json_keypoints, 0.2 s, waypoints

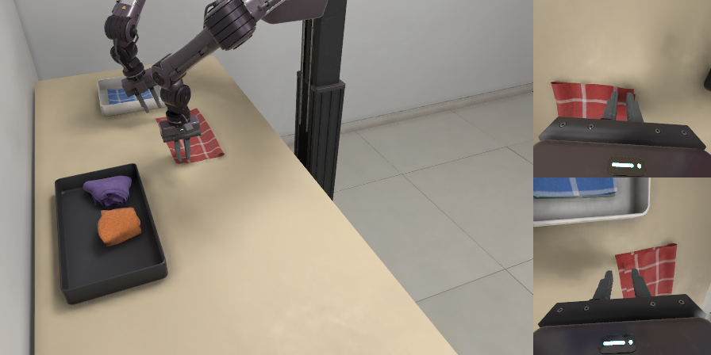R 469 -118 61, -28 6 -96, -96 5 28, 34. L 433 160 22, 0 -1 -100, 100 0 0, 15. Base. Camera 632 1336 803, -30 -75 -60, -93 37 0
{"right": {"points": [502.2, -125.0, 175.7, 494.8, -119.6, 53.1, 443.5, -117.0, 68.0]}, "left": {"points": [432.7, 161.6, 141.5, 450.4, 160.0, 21.6, 415.5, 160.1, 21.5]}, "base": [0.0, 0.0, 0.000]}

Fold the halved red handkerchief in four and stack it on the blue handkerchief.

{"right": {"points": [502.1, -125.0, 176.1, 494.8, -119.6, 53.4, 443.4, -117.0, 68.3]}, "left": {"points": [434.8, 163.4, 164.0, 454.4, 160.4, 43.9, 414.5, 160.4, 44.1]}}
